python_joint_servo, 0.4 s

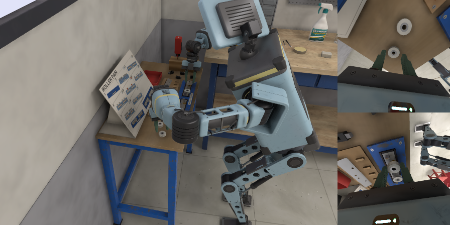R joints 143 70 -119 124 -78 66 -41, 420 -275 46, 0 28 -96, -100 0 0, 35. L joints 130 43 -103 110 -87 80 6, 487 190 42, 0 0 -100, -87 -50 1, 43. Torso joints 337. Base. Camera 243 1217 951, 16 -78 -61, -98 -21 1
right.servo_j([2.492, 1.217, -2.072, 2.167, -1.368, 1.145, -0.708])
right.gripper.move(0.035)
left.servo_j([2.267, 0.744, -1.806, 1.918, -1.515, 1.404, 0.109])
left.gripper.move(0.043)
torso.move(0.337)
base.move(0.000, 0.000, 0.000)

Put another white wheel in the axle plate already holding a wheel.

right.servo_j([2.473, 1.214, -2.077, 2.164, -1.385, 1.128, -0.708])
right.gripper.move(0.032)
